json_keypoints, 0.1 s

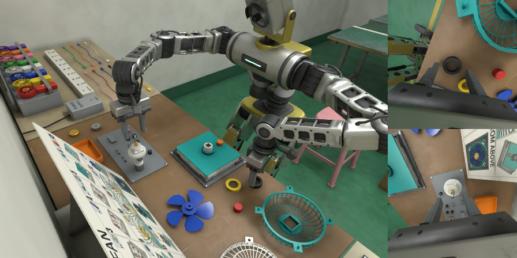R 571 -61 173, -1 0 -100, 100 1 -1, 49. L 288 233 38, 0 0 -100, 96 27 0, 64. Base. Camera 845 585 718, -49 -61 -62, -79 61 2
{"right": {"points": [571.5, -60.4, 293.2, 536.4, -61.1, 173.4, 605.1, -60.7, 173.0]}, "left": {"points": [287.9, 233.6, 158.5, 328.0, 244.4, 38.4, 247.4, 222.0, 38.6]}, "base": [0.0, 0.0, 0.000]}

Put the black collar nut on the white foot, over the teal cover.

{"right": {"points": [571.6, -60.5, 293.1, 536.6, -61.2, 173.3, 605.2, -60.9, 172.9]}, "left": {"points": [287.8, 233.3, 138.7, 327.9, 244.2, 18.6, 247.3, 221.7, 18.8]}, "base": [0.1, 0.0, 0.000]}
